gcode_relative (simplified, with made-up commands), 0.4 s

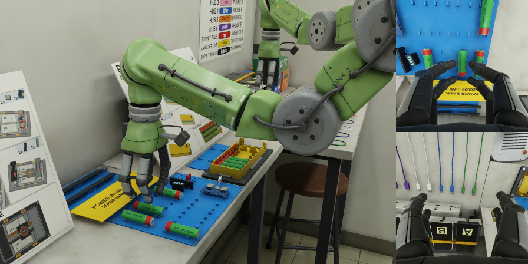R 328 -514 144, 0 0 -100, 0 100 0, 126, tips 18 -74 147, 18 74 147, -18 74 147, -18 -75 146. L 452 146 48, 0 0 -100, 11 99 0, 23, tips 19 19 147, 18 -19 146, -18 -19 146, -18 19 146. Base. Camera 127 829 420, 29 -90 -31, -95 -31 3

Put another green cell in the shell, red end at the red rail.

T2 G91 G1 X-3.8 Y1.7 Z-25.2 A-0.1 B-0.4 C0.0 S22.8
